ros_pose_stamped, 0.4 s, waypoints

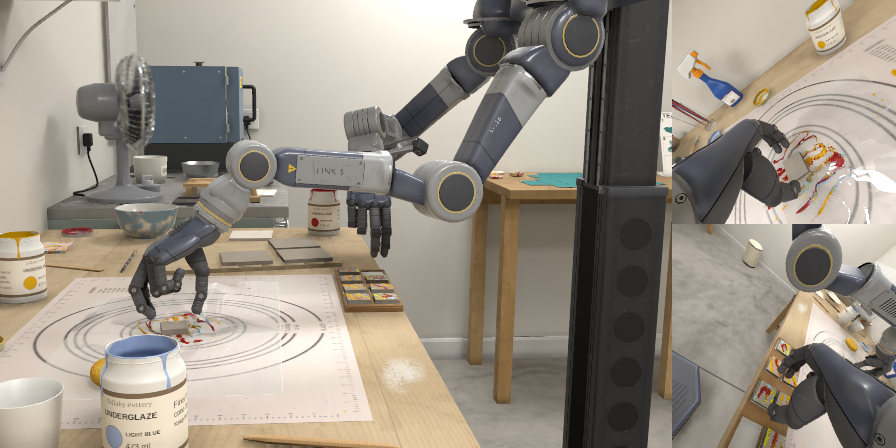R 351 84 936, 0 0 -100, 0 100 0, 46, tips 15 16 125, 24 77 126, 6 78 126, -10 40 66, -21 39 60. L 672 332 898, 0 0 -100, -98 -20 0, 50, tips 15 -15 124, 24 -80 125, 6 -79 125, -10 -40 66, -22 -39 59. Base. Camera 486 1407 1206, -5 -98 -17, -100 5 0
right_pose: {position: {x: 0.3512, y: 0.0836, z: 0.9364}, orientation: {x: 0.000, y: -1.000, z: 0.000, w: 0.002}}
right_gripper: {position: 0.0460}
right_thumb: {thumb_x: 0.0150, thumb_y: 0.0163, thumb_z: 0.1245}
right_index: {index_x: 0.0237, index_y: 0.0769, index_z: 0.1256}
right_middle: {middle_x: 0.0060, middle_y: 0.0777, middle_z: 0.1256}
right_ring: {ring_x: -0.0097, ring_y: 0.0401, ring_z: 0.0661}
right_little: {little_x: -0.0210, little_y: 0.0388, little_z: 0.0596}
left_pose: {position: {x: 0.6721, y: 0.3322, z: 0.8980}, orientation: {x: 0.774, y: -0.633, z: 0.000, w: 0.001}}
left_gripper: {position: 0.0499}
left_thumb: {thumb_x: 0.0150, thumb_y: -0.0147, thumb_z: 0.1241}
left_index: {index_x: 0.0241, index_y: -0.0798, index_z: 0.1254}
left_middle: {middle_x: 0.0062, middle_y: -0.0793, middle_z: 0.1253}
left_ring: {ring_x: -0.0100, ring_y: -0.0400, ring_z: 0.0661}
left_little: {little_x: -0.0216, little_y: -0.0387, little_z: 0.0594}
base: {forward: 0.0000, left: 0.0000, turn_left: 0.000}

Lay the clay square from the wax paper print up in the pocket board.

right_pose: {position: {x: 0.3514, y: 0.0835, z: 0.9362}, orientation: {x: -0.001, y: -1.000, z: 0.000, w: 0.002}}
right_gripper: {position: 0.0465}
right_thumb: {thumb_x: 0.0152, thumb_y: 0.0164, thumb_z: 0.1245}
right_index: {index_x: 0.0236, index_y: 0.0770, index_z: 0.1255}
right_middle: {middle_x: 0.0060, middle_y: 0.0782, middle_z: 0.1256}
right_ring: {ring_x: -0.0097, ring_y: 0.0403, ring_z: 0.0658}
right_little: {little_x: -0.0207, little_y: 0.0388, little_z: 0.0596}
left_pose: {position: {x: 0.6739, y: 0.3327, z: 0.8776}, orientation: {x: 0.774, y: -0.633, z: 0.000, w: 0.000}}
left_gripper: {position: 0.0502}
left_thumb: {thumb_x: 0.0151, thumb_y: -0.0144, thumb_z: 0.1241}
left_index: {index_x: 0.0241, index_y: -0.0797, index_z: 0.1254}
left_middle: {middle_x: 0.0062, middle_y: -0.0797, middle_z: 0.1259}
left_ring: {ring_x: -0.0100, ring_y: -0.0400, ring_z: 0.0659}
left_little: {little_x: -0.0214, little_y: -0.0386, little_z: 0.0595}
base: {forward: -0.0001, left: 0.0001, turn_left: 0.000}
